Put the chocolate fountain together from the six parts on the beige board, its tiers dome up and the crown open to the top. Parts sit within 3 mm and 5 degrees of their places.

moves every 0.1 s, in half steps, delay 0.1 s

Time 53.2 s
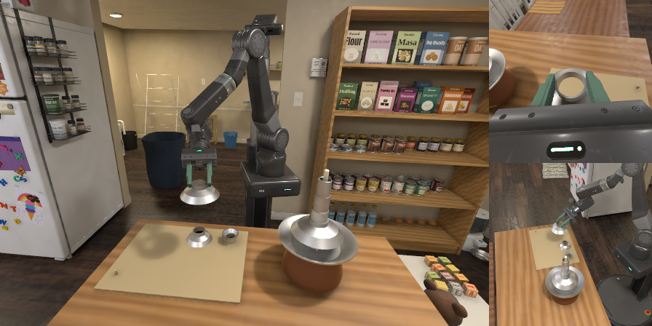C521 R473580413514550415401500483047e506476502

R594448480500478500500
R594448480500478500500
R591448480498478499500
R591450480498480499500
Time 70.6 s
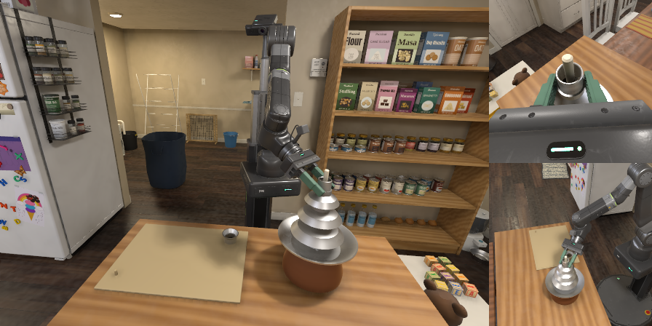C521 R559574393559549436426500433043e534474494

hold
hold
hold
hold
R481496523500500500523
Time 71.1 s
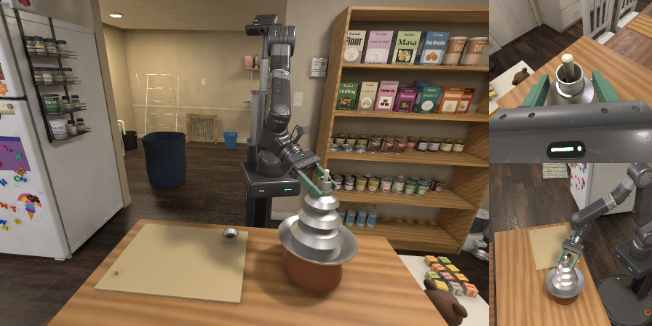C521 R559574393559549436426500433067e535474493

R460496545
R441504556500502500500
R429522560500506500500
R427544553500512500500
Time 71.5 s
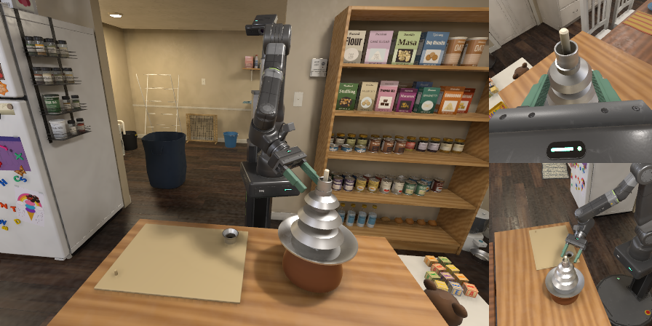C521 R549575403558549435425500434072e532473498

R425560545500518500500
R426566540502520501500
R426566537502522501500
R426566537500524500500
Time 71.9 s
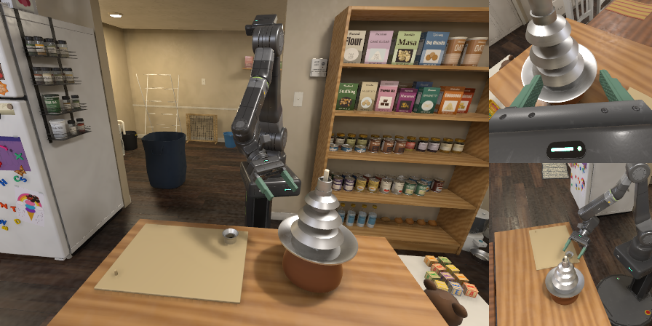C521 R532588413548549428417500445090e523474496

R424568539500524500500
R426566540502524501500
R426566540502524501500
R426566540500524500500
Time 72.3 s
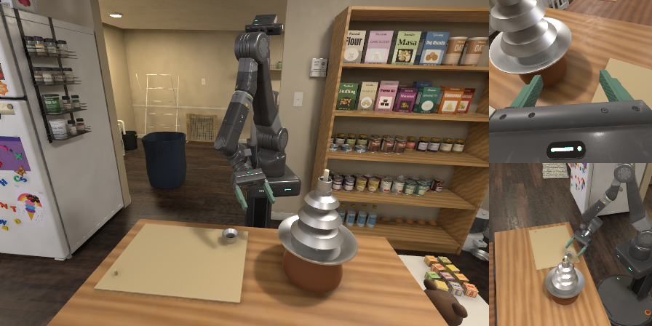C521 R515603421534550420408500461090e509481489

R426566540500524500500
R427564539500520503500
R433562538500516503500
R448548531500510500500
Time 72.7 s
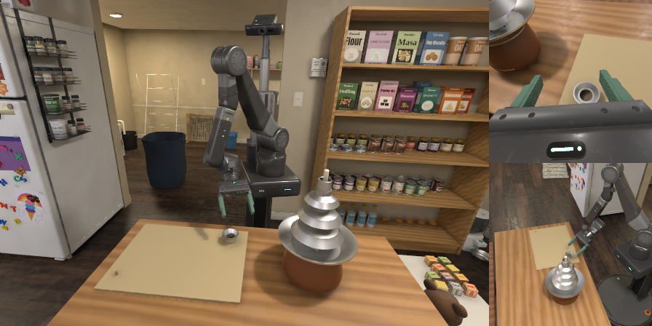C521 R498618430520550416403500476090e488492485

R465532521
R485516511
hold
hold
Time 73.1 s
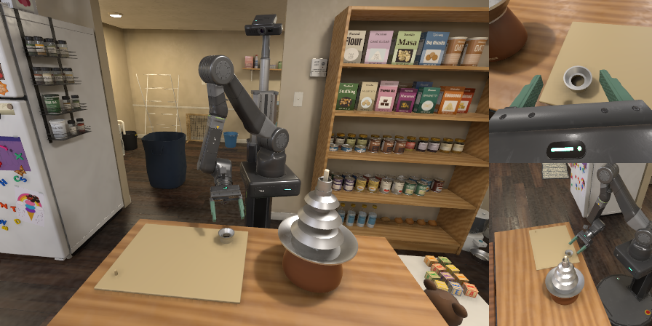C521 R492624434518550415402500479090e477500486

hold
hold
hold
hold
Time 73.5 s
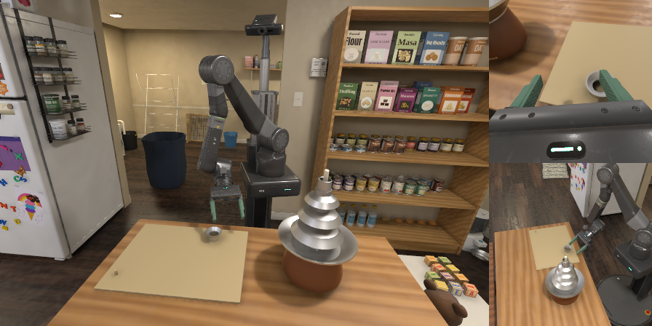C521 R492624433518550415402500479090e477500486

R503500500
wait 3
R485498504500504500500
R465498507500508500500
R453498510500512500500
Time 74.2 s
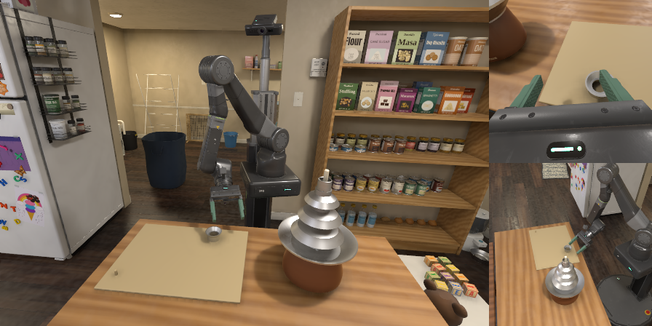C521 R490624433517550415402500481090e477500486

R447498511500516500500
R456498510500512500500
R470500508500506500500
R485500504
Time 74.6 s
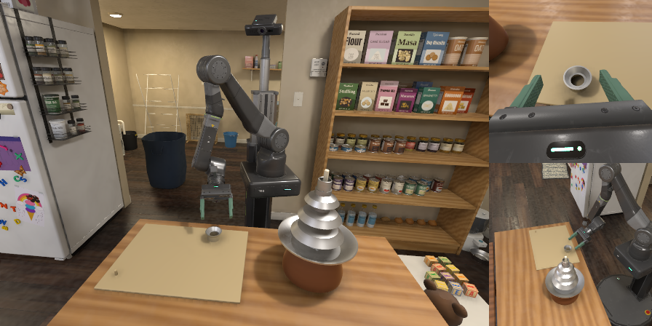C521 R480624436509550414401500490090e474500491

hold
hold
hold
R504512488499502502492
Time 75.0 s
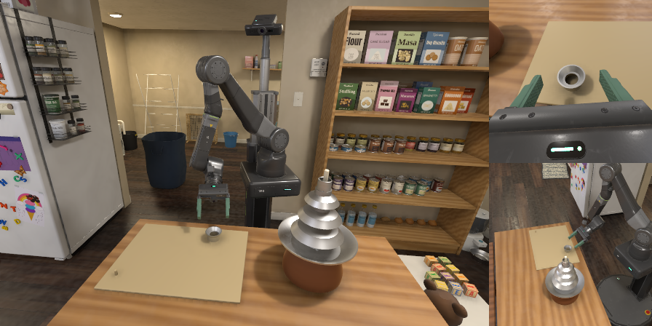C521 R477624436508550414400501491090e473500492

R506524475
R505532466
R505532466
R504526474
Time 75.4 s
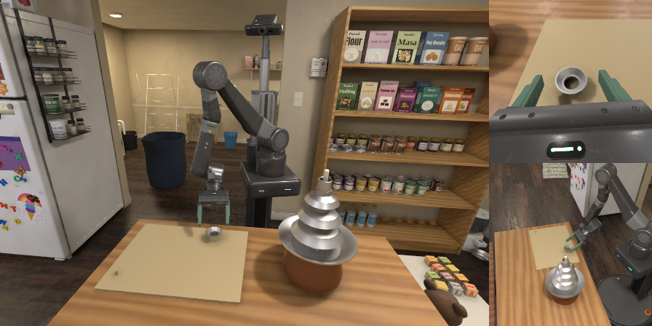C521 R478629430507550414400500491082e471505487

R504518481
R505514486
R503510490
R501506496
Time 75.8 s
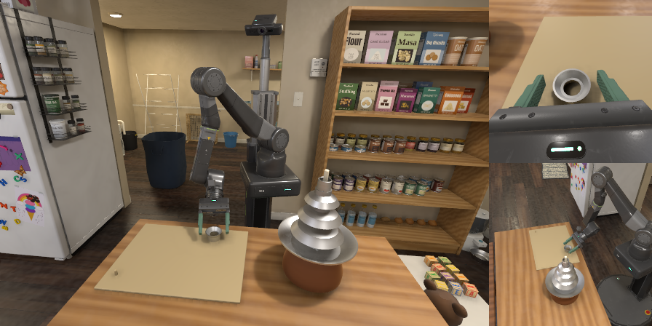C521 R479634426507550414400500491082e470510481

hold
hold
R502498501502500501460
R502498501502500501460
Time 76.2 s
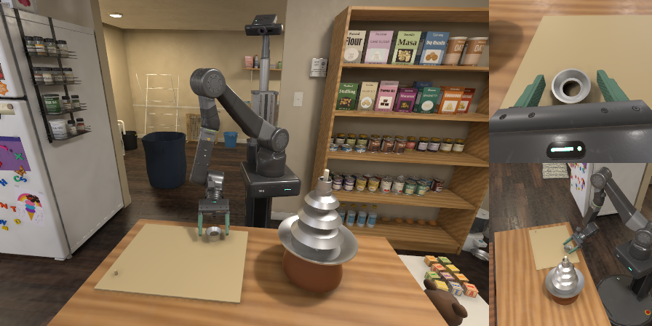C521 R479634425507550414400500492082e470511480

R502498501500500500460
hold
R502500501500500500460
R503500500500500500490
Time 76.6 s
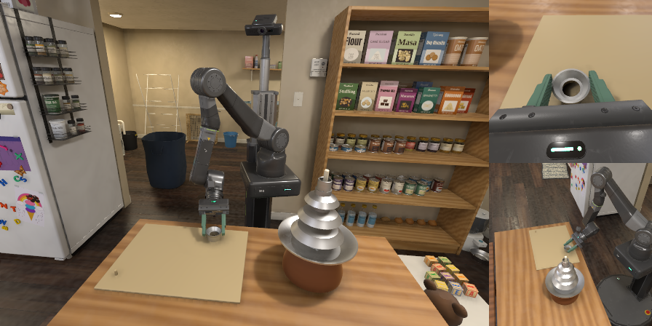C521 R479634425507550414400500492056e470511481

R503500500500500500490
R502500501500500500490
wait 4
R502472501
R502442501
R504414501499498502500
R508400499499494502500
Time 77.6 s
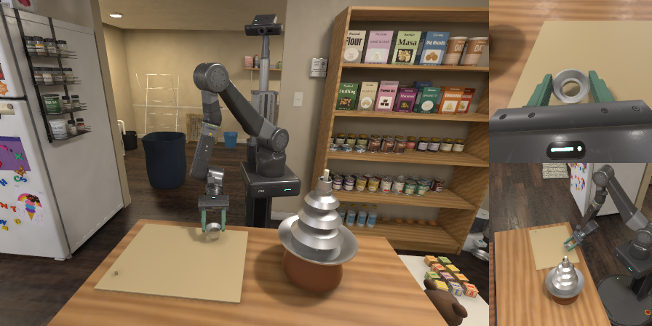C521 R479628425507550414400500492056e474504483

R522398494500490500500
R537404487500486500500
R555414479500482500500
R569424474500480500500
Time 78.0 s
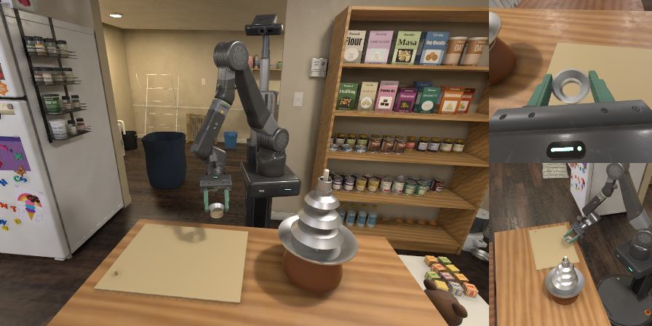C521 R483607424513550414401499485056e493486493

R577428469500480500500
R577432469500480500500
R578434471500480500500
R578434471498478499500
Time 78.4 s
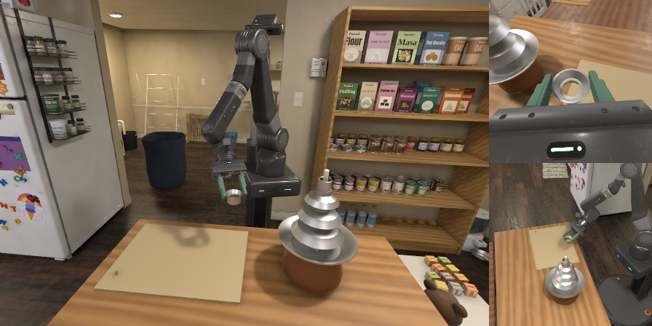C521 R499591417526550418405499470056e511476499

R577434472498478499500
R576436474500480500500
R576436471500480500500
R576436471500480500500
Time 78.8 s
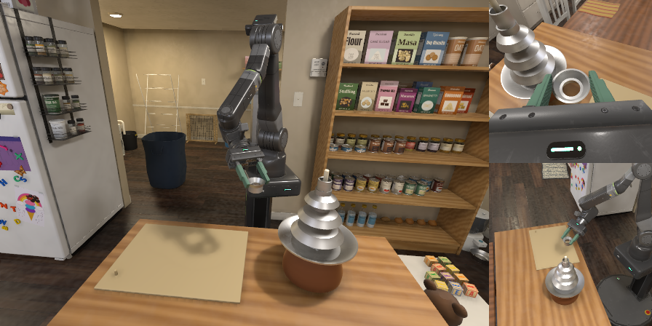C521 R516576411539550423411500455056e523471505

R574438473500480500500
R576440474498480499500
R574440473498482499500
R572442473500484500500
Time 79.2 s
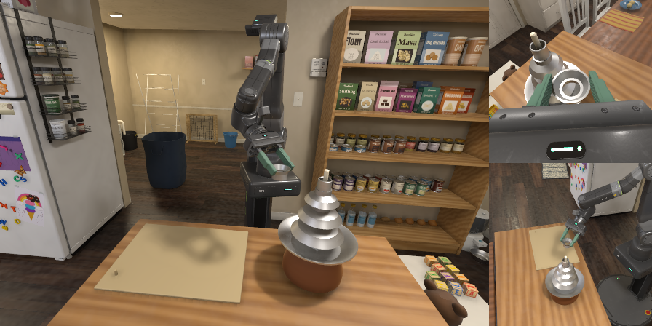C521 R533563404550550429419500442056e531469510

R573444474500486500500
R573450474500490500500
R566464474498494499500
R557482477498496499500
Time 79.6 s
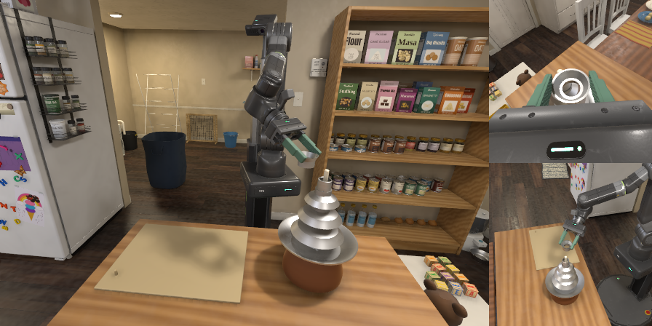C521 R549551398557551435425500434056e535469512

R542510483
R527532490
R514538495
R506532499
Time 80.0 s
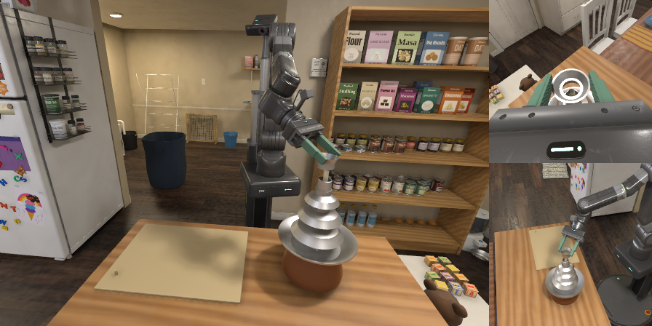C521 R559552393558550436426500433056e537469508

R502518501
hold
hold
hold
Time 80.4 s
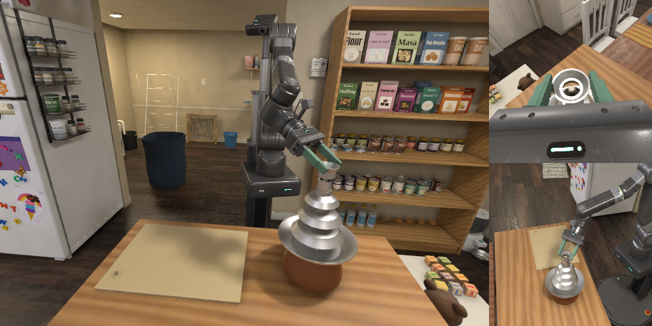C521 R559557393558550436426500433056e537470505

hold
hold
R499498504
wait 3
R499506502
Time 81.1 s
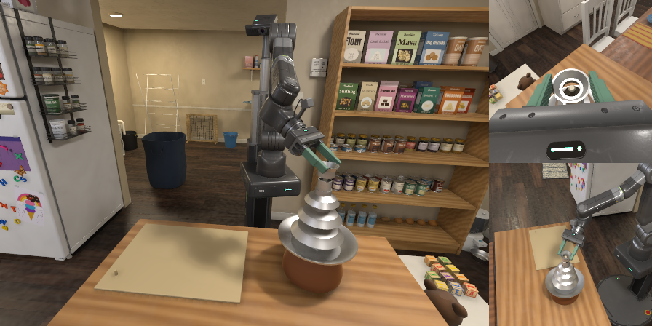C521 R559557393558550436426500433056e537470505

R499512502
R500514500
R500514500
R500514503
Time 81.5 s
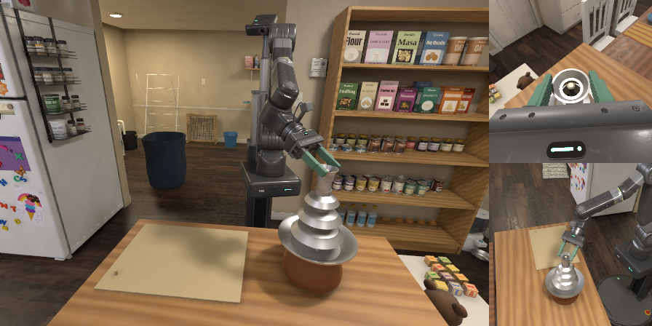C521 R559559393558550436426500433056e537471504

R500514503
R499512502
R499508502
R500504503
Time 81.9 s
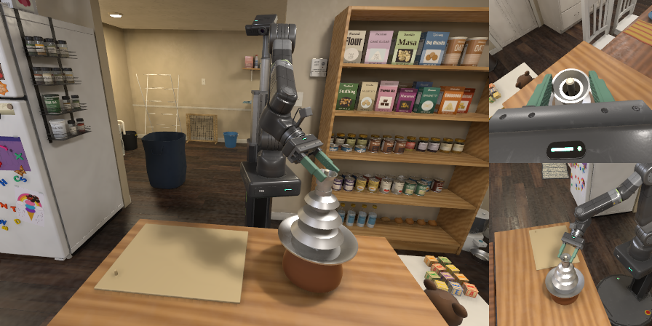C521 R559563393558550436426500433056e536471502

hold
hold
R502500501502500501526
hold
hold
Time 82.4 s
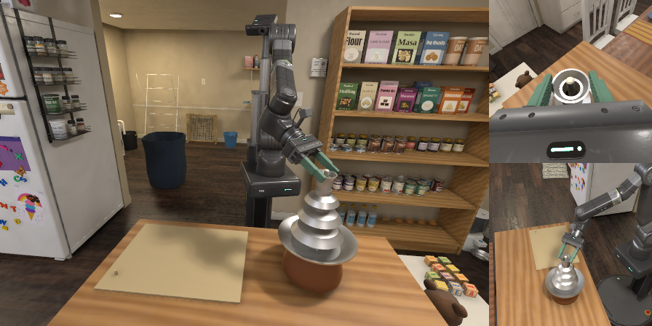C521 R559563393558550436426500433056e536471501

hold
hold
hold
hold
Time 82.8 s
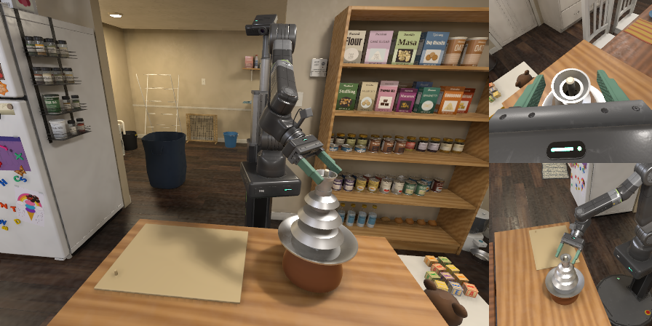C521 R559563393558551436426500433082e536471501

hold
R484492518
R467484538
R451476556
R443474565
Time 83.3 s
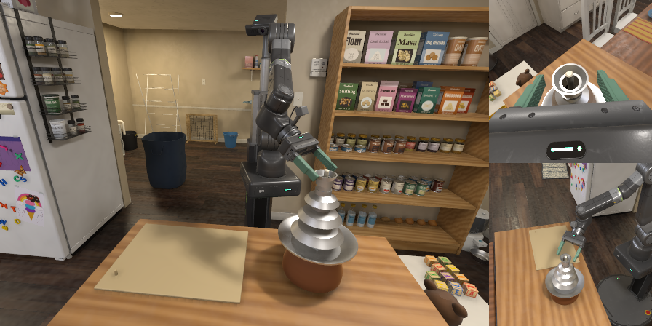C521 R556561397558551436426500433082e536470505

R440474568
R444476563
R457480548
R472488534
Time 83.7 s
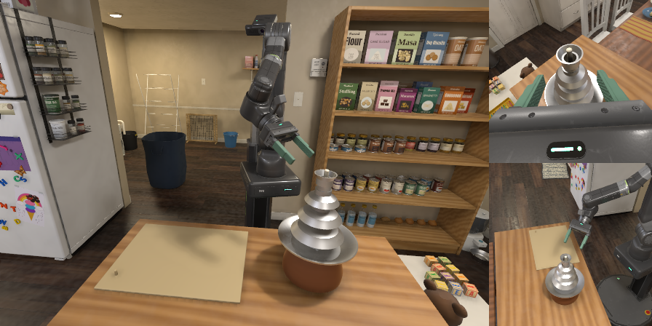C521 R543556411558550436426500433082e535468518

R487494518
hold
hold
hold
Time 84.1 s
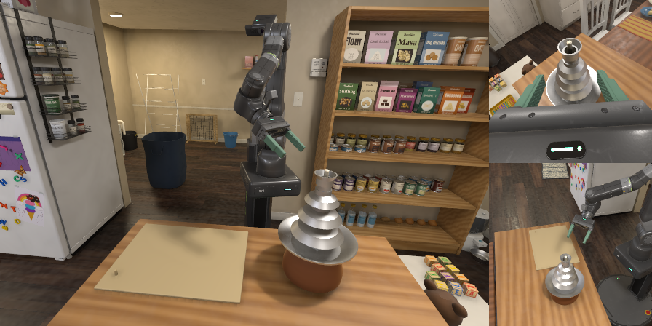C521 R539554415558551436426500433082e535467522

hold
hold
R500500500
hold
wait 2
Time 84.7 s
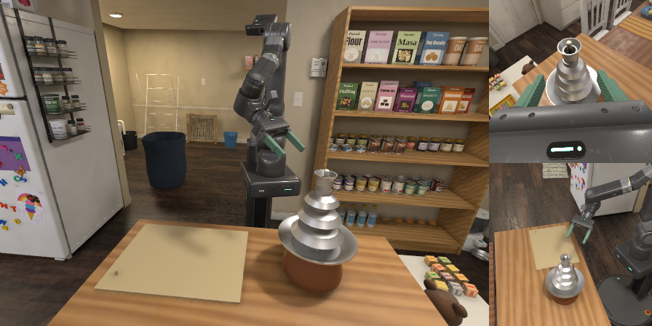C521 R539554415558551436426500433082e535467521

hold
hold
hold
hold
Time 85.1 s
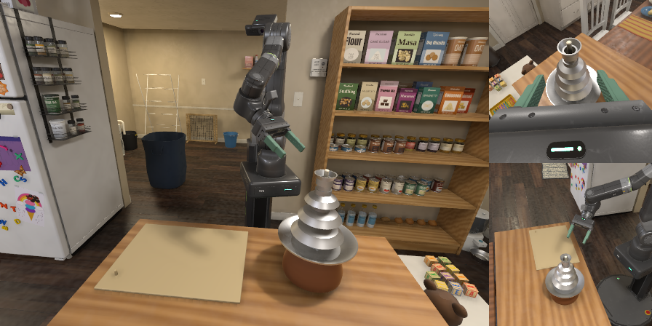C521 R539554415558551436426500433082e535467521

hold
hold
hold
hold
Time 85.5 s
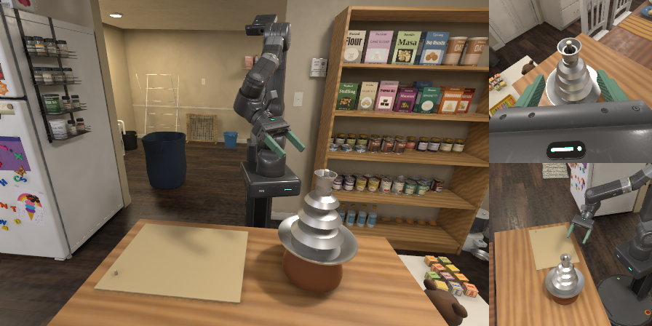C521 R539554415558551436426500433082e535467521

done
